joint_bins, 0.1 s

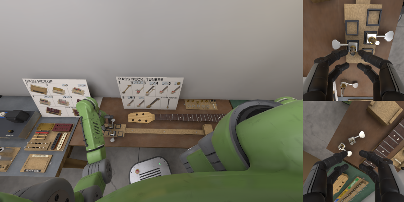R joints 80 -6 65 51 125 142 25, 160 -634 132, 1 0 -100, 94 33 1, 25, tips 18 -21 146, 18 21 147, -18 21 147, -18 -21 147. L joints 2 -6 27 93 119 150 99, 449 207 61, -1 -2 -100, -95 31 0, 23, tips 18 18 146, 18 -21 147, -18 -18 147, -18 17 147. Torso joints 831. Base. Head -16 57. Camera 99 -21 785, 52 -15 -84, -28 -96 0

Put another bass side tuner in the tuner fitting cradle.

128 128 128 128 128 128 128 51 128 128 128 128 128 128 128 128 128 128 128 128 130 125 138 126 120 136 117 53 128 128 128 128 129 127 128 128 128 128 128 128 128 128 128 128 128 128
